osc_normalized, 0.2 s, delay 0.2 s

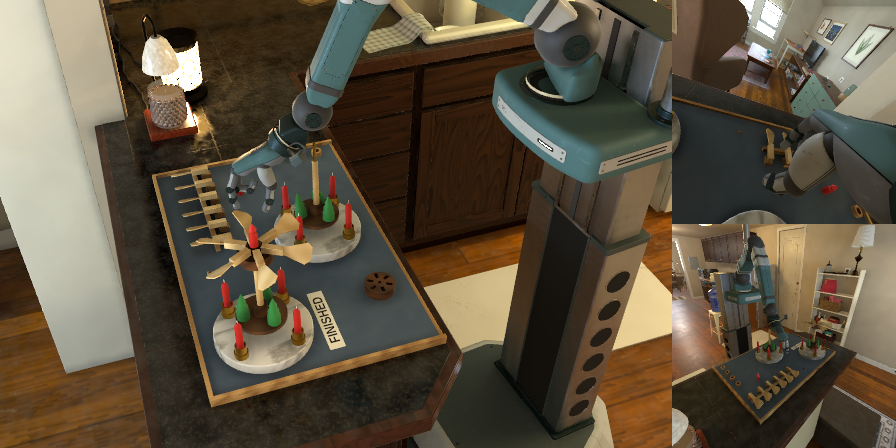R 623 -178 1041, 13 14 -98, 84 -55 4, 28, tips 15 17 124, 15 77 125, 6 43 74. Base. Camera 955 994 2008, -31 -70 -65, -91 41 -1

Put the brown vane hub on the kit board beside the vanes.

[-0.134, 0.249, -0.015, -0.050, 0.031, 0.182, 0.22, 0.003, -0.013, 0.000, 0.000, 0.014, 0.000, 0.000, 0.000, 0.000, 0.000, 0.000, 0.000]
